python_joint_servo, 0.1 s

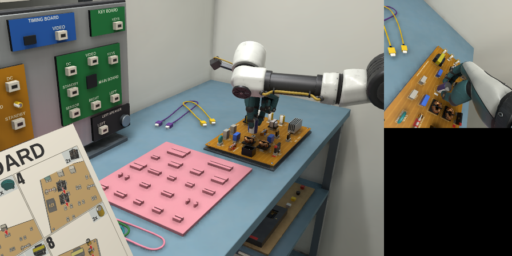R joints 25 14 63 -23 -97 103, 443 -459 69, 0 0 -100, -36 -93 0, 17, tips 15 29 124, 24 62 125, 7 61 125, -10 43 56, -22 41 51. Torso joints 454. Base. Camera 420 589 489, 17 -90 -40, -98 -20 3
arm.servo_j([0.431, 0.249, 1.099, -0.402, -1.700, 1.792])
arm.gripper.move(0.017)
arm.move_thumb(0.015, 0.029, 0.124)
arm.move_index(0.024, 0.062, 0.125)
arm.move_middle(0.007, 0.061, 0.125)
arm.move_ring(-0.010, 0.043, 0.056)
arm.move_little(-0.022, 0.041, 0.051)
torso.move(0.454)
base.move(0.000, 0.000, 0.000)

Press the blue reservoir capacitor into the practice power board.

arm.servo_j([0.435, 0.249, 1.086, -0.401, -1.699, 1.804])
arm.gripper.move(0.003)
arm.move_thumb(0.016, 0.042, 0.120)
arm.move_index(0.023, 0.054, 0.123)
arm.move_middle(0.006, 0.056, 0.124)
arm.move_little(-0.021, 0.041, 0.051)
